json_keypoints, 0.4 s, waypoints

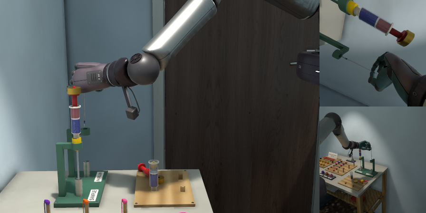R 791 -3 267, 24 -94 -24, 97 25 -2, 0, tips 18 38 107, 19 52 108, 7 44 68, -10 42 60, -21 40 54. Base. Camera 700 1121 446, -11 -97 -21, -99 11 -1
{"arm": {"points": [761.8, 110.0, 296.0, 781.1, -5.3, 267.2, 800.4, -0.2, 266.8], "thumb": [17.8, 37.8, 106.5], "index": [19.0, 51.8, 108.3], "middle": [6.8, 43.9, 67.6], "ring": [-10.1, 41.6, 59.9], "little": [-21.3, 39.9, 54.3]}, "base": [0.0, 0.0, 0.000]}

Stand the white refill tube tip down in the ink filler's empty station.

{"arm": {"points": [762.0, 109.7, 217.3, 781.1, -5.3, 187.2, 800.4, -0.2, 186.7], "thumb": [17.9, 40.6, 105.4], "index": [19.8, 48.4, 106.2], "middle": [6.8, 43.9, 67.8], "ring": [-10.2, 41.6, 59.3], "little": [-20.8, 39.9, 54.4]}, "base": [-0.6, -0.2, 0.000]}
